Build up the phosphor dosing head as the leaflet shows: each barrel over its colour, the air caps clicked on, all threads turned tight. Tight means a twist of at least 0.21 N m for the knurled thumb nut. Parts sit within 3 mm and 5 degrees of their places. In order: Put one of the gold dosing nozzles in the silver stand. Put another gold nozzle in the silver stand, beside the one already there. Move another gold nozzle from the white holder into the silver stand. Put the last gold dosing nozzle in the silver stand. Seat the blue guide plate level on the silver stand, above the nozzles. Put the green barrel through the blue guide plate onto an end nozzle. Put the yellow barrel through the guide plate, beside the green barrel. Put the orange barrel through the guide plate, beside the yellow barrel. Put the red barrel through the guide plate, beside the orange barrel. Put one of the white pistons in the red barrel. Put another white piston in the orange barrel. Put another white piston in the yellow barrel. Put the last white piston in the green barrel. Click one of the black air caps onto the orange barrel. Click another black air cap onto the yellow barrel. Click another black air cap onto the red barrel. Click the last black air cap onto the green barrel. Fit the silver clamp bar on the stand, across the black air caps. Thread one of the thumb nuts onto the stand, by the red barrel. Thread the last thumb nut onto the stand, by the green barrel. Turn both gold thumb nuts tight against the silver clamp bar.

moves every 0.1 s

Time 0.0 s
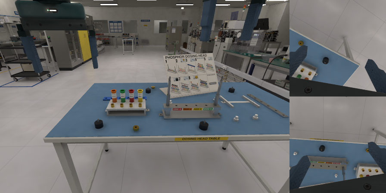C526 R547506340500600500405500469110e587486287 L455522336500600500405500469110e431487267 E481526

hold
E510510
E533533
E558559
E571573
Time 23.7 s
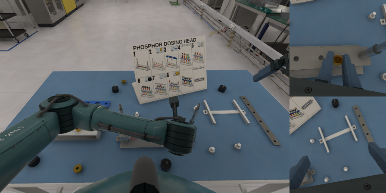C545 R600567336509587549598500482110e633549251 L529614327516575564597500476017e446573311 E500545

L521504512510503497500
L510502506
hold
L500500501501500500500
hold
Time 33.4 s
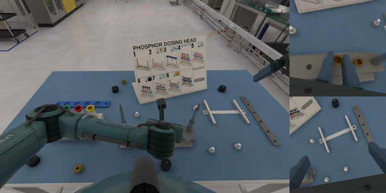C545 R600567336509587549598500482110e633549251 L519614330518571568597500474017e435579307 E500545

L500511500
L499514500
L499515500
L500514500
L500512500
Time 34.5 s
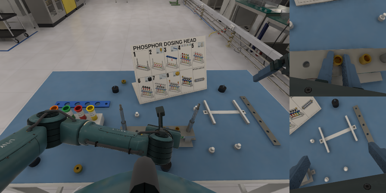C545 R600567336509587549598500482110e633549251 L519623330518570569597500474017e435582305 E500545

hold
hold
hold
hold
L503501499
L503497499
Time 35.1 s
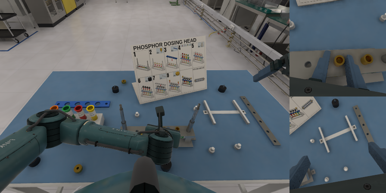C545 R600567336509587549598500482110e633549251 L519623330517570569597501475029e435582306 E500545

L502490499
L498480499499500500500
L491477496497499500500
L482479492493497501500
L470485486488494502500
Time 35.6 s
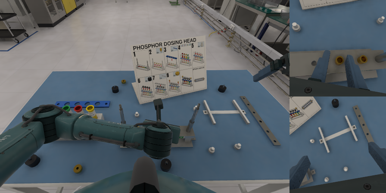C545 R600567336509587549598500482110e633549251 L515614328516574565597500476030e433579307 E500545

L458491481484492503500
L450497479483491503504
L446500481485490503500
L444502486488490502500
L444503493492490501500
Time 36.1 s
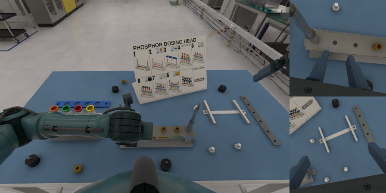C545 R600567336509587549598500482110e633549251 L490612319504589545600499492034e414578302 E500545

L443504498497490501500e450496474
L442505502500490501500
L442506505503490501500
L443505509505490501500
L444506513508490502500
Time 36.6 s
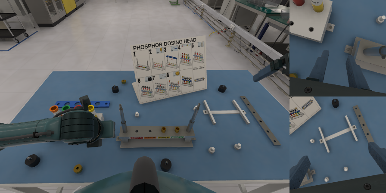C545 R600567336509587549598500482110e633549251 L460614321495589546599500510034e388572286 E500545

L444506516510490503500
L444506517511490503500
L445505517512491503500
L447505516512491503500
L451505515510492503500
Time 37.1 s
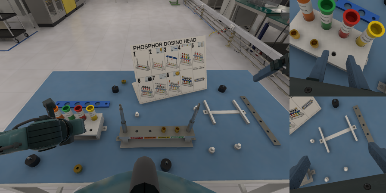C545 R600567336509587549598500482110e633549251 L430617330482577561596501528034e372563266 E500545

L461504512508493502500
L473502508506495501500
L485501505504497501500
L494500502
hold
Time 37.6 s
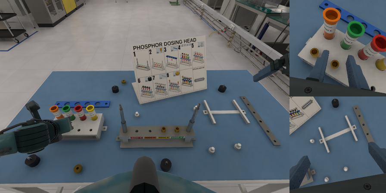C545 R600567336509587549598500482110e633549251 L417618334475571566594500535034e369559260 E500545

hold
L500505499
L500510499
L500515500
L500517500
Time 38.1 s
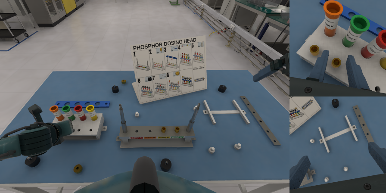C545 R600567336509587549598500482110e633549251 L417623334475571566594500535034e369560260 E500545

L500515499
L500511499
L501505500
hold
L500501500
L500501500499501499466
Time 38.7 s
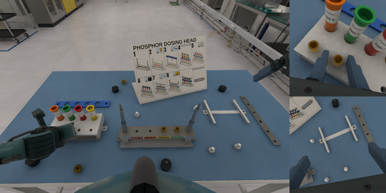C545 R600567336509587549598500482110e633549251 L417626333475570566594500535034e370562261 E500545

hold
L501501501500500500500
L502501501
hold
hold
hold
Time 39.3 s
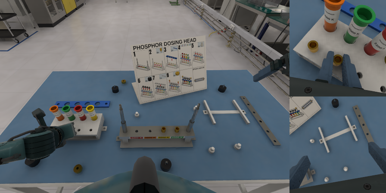C545 R600567336509587549598500482110e633549251 L418626333475570566594500535017e370562261 E500545

hold
L499497500
L500491500
L501482500
L504476499
L513477496500501500500
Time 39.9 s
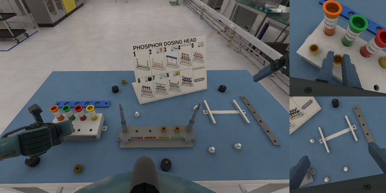C545 R600567336509587549598500482110e633549251 L418620333475571566594500535017e369560260 E500545

L523481492
L537488488500502500500
L547495485500503500500
L553499483500503500500e528533535
L556500482500504500500e535535537
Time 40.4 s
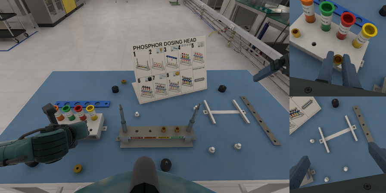C545 R600567336509587549598500482110e633549251 L438614326478571567595500531017e377570272 E500545

L557498484500506500500e540533536
L558497487500509500500
L559495491500513500500
L560493495500517500500
L561492496500520500500
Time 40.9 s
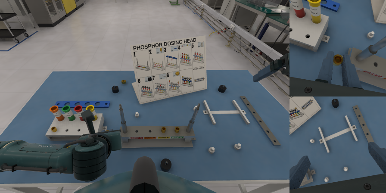C545 R600567336509587549598500482110e633549251 L469612320492571570599500512017e400584289 E500545

L561492498500521500500
L558495503500519500500
L553498509500517499500
L545505516500513499500
L535509521500508499500
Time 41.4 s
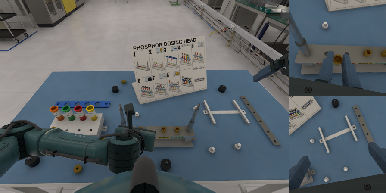C545 R600567336509587549598500482110e633549251 L499611323514571569598500480017e418585299 E500545

L523510520500504500500
L513508516500502500500
L505505509
hold
L500500500
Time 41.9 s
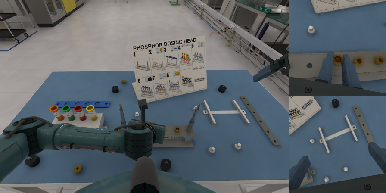C545 R600567336509587549598500482110e633549251 L506614329517571569597500476017e422585301 E500545

hold
hold
L499503500
L499506501
L499510501
L500513501
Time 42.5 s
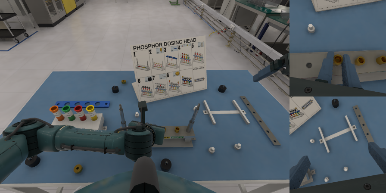C545 R600567336509587549598500482110e633549251 L506617329517571569597500476017e422586300 E500545

L500515500
L500515500
L499512500
L500508499
L500504500
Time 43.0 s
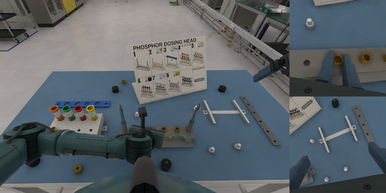C545 R600567336509587549598500482110e633549251 L506623329517570569597500476017e421588298 E500545

hold
hold
L500503500499500500513
hold
hold
hold
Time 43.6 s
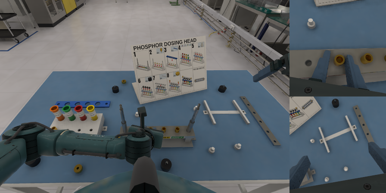C545 R600567336509587549598500482110e633549251 L505623330517570569597500476029e421588298 E500545

L503500499
L503496499
L501489499
L498480498
L493476493
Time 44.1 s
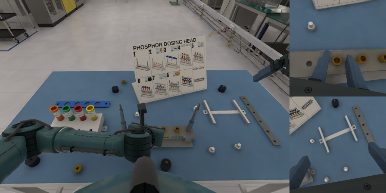C545 R600567336509587549598500482110e633549251 L505617329517571568597500476030e421586300 E500545

L486477486500499500500
L475483481500496500504
L464491479500493500500
L455500483500490500500
L448506491500486500500
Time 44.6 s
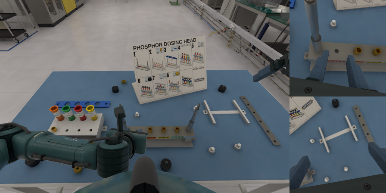C545 R600567336509587549598500482110e633549251 L487612320509571570599500487034e411585296 E500545

L443509497500483500500
L441511500500482500500
L440511502500482500500
L441511503500483501500
L442509505500485501500
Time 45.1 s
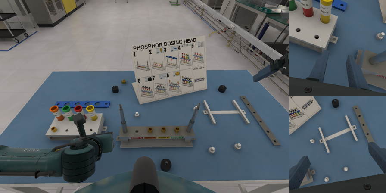C545 R600567336509587549598500482110e633549251 L456617321487571569598500519034e390580282 E500545

L443507508500487500500
L443504510500491500500
L444502513500494500500
L445500515500496500500
L445500516500497500500
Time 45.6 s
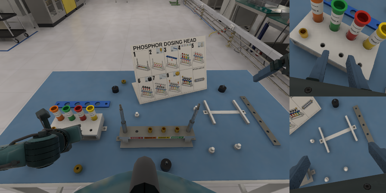C545 R600567336509587549598500482110e633549251 L426619327478571567595500532034e372564265 E500545

L447500515500498500500
L451500514500498500500
L461499511
L473499508500499500500
L485500504
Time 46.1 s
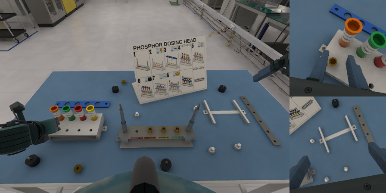C545 R600567336509587549598500482110e633549251 L406619333476571566594500534034e366551252 E500545

L494500502
hold
hold
hold
L500504499
L500510499
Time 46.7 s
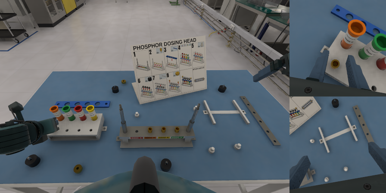C545 R600567336509587549598500482110e633549251 L405620334476571566594500534034e366551252 E500545

L500515499500499501500
L500518499
L500515500
L500511500
hold
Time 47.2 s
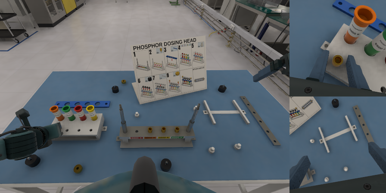C545 R600567336509587549598500482110e633549251 L405627333475570567594500535034e367555254 E500545

hold
hold
L500502500499500499466
hold
L500502500500500500500
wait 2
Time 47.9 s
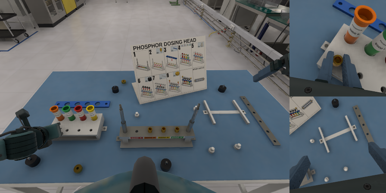C545 R600567336509587549598500482110e633549251 L405627333475570567594500535017e367555254 E500545

hold
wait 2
L500498500
L500493500
L501483500
L503477499500501500500
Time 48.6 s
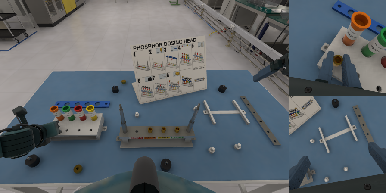C545 R600567336509587549598500482110e633549251 L405622333475571566594500535017e366553253 E500545

L511476498499502500500
L522479497497504500500
L535485494496506500500
L546491492495508499500
L554495490494509499500
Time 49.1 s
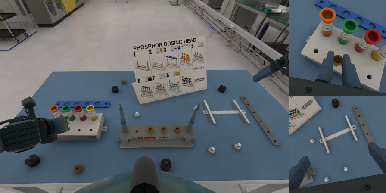C545 R600567336509587549598500482110e633549251 L422614330482575564597501525017e367555257 E500545

L557497490493509499500e516523538
L557497490493510499500e521522541
L557497490493510500500e525523543
L557497489493510499500
L557497489494510499500
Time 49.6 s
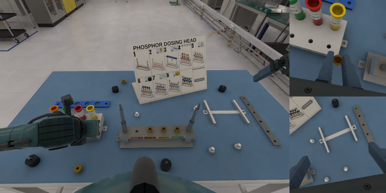C545 R600567336509587549598500482110e633549251 L452612324494583556600502507017e380567278 E500545

L557497489494510499500
L557497489493510499500
L556497489493510499500
L555498490495510499500
L548500498500509499500
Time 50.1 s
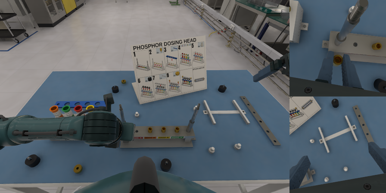C545 R600567336509587549598500482110e633549251 L482611318505588547599501488017e403576298 E500545

L539503507506509498500
L526506518514508496500
L514508524519507495500
L506508522517505496500
L501506516512503497500
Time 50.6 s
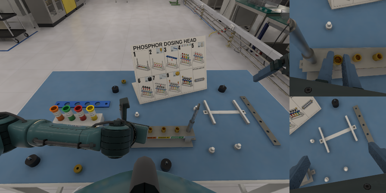C545 R600567336509587549598500482110e633549251 L492614327515575564597500477017e409578300 E500545

L500503508507502499500
L499501503
hold
hold
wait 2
L500502501
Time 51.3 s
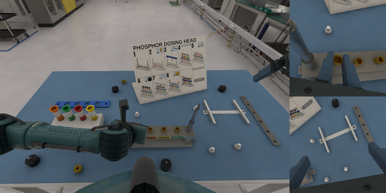C545 R600567336509587549598500482110e633549251 L492615329517571569597500476017e408579299 E500545

L500505502
L499510501
L499513501
L500515500
L500515500
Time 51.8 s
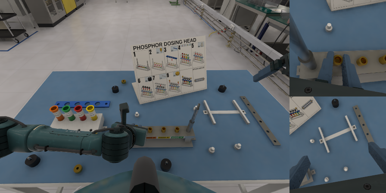C545 R600567336509587549598500482110e633549251 L492620330517571569597500476017e407580297 E500545

L500512500
L499509500
L500505500
hold
hold
L500504500499500500513
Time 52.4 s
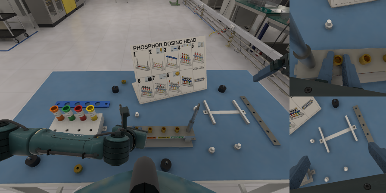C545 R600567336509587549598500482110e633549251 L492623330517570569597500476017e407582296 E500545

hold
hold
hold
hold
hold
L496501501
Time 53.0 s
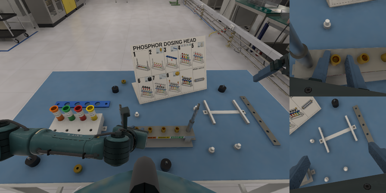C545 R600567336509587549598500482110e633549251 L493623330518570569597499475029e408582297 E500545

L496497501
L498488501
L500475500
L501463500
L501454500
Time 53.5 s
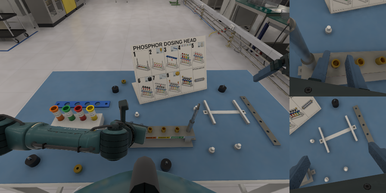C545 R600567336509587549598500482110e633549251 L492613330517571569597500476030e407578299 E500545

L501448500
L500445500
L499448502499498500500
L497456506498496500500
L494473515495493499532
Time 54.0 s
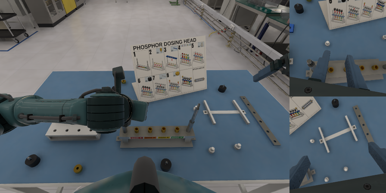C545 R600567336509587549598500482110e633549251 L492587331516572568598499478030e411566307 E500545

L489493525491488499500
L484511533487483498500
L479524537485479497500
L474531538485477496500
L470533537486476496500
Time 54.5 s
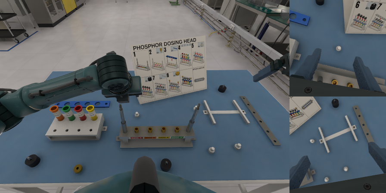C545 R600567336509587549598500482110e633549251 L483593347500586552599494510062e411567307 E500545

L467532535486475495500
L465532532487475494500
L462531530488474494500
L460530527489473494500
L458528524490473494500
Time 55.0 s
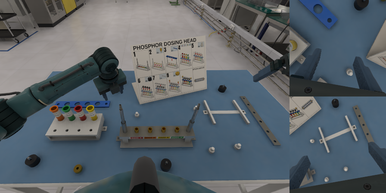C545 R600567336509587549598500482110e633549251 L464610364490596526582493556062e411571304 E500545

L456527521491473494500
L454526519493472493500
L452525516494472493500
L450524513494471494500
L449522511495471494500
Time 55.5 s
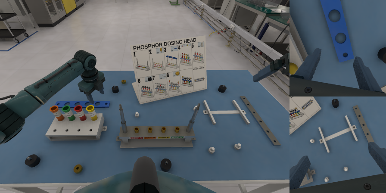C545 R600567336509587549598500482110e633549251 L439624374493600507543497590062e409573303 E500545

L451519509496472495500
L455517506497475496500
L463513504498480497500
L474509503500486498500
L485504502500492499500
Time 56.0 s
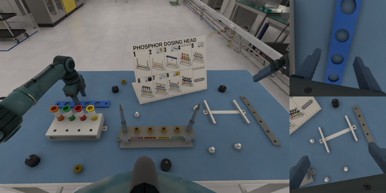C545 R600567336509587549598500482110e633549251 L418632377500600500502500600062e408572302 E500545

L494502500
L500500500500499500500
hold
L500500500
L500502500
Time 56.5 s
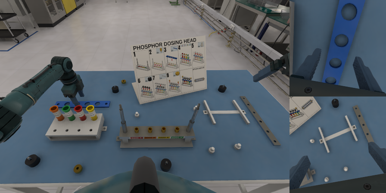C545 R600567336509587549598500482110e633549251 L417632377500600500499500600062e408572302 E500545

L501506501
L502512501
L502517501
L500517500
L500513500
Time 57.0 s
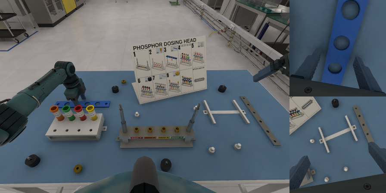C545 R600567336509587549598500482110e633549251 L417639377500600500499500600062e411574303 E500545

L500508500
L500504500
hold
hold
L500501500
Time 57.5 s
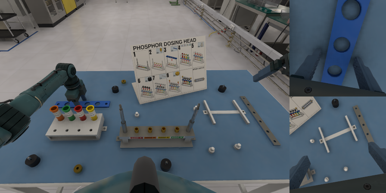C545 R600567336509587549598500482110e633549251 L417640377500600499499501600062e412574304 E500545

L500500500501500500460
L500499500501500500460
L500500500501500500460
L500500500500500500460
L500500500500500500460
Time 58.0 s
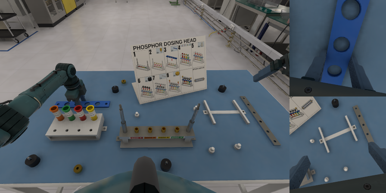C545 R600567336509587549598500482110e633549251 L417640377500600500499500600042e411574303 E500545

L500500500500500500490
L500500500500500500490
L500500500500500500490
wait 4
L500496500
L501492499
L507485497
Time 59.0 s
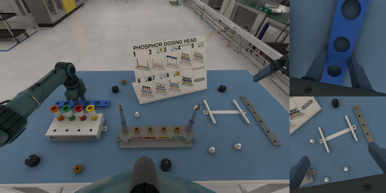C545 R600567336509587549598500482110e633549251 L418638377500600500499500600042e410574303 E500545

L515480494
L526475490
L534473487
L540473484499500499500
L543473483
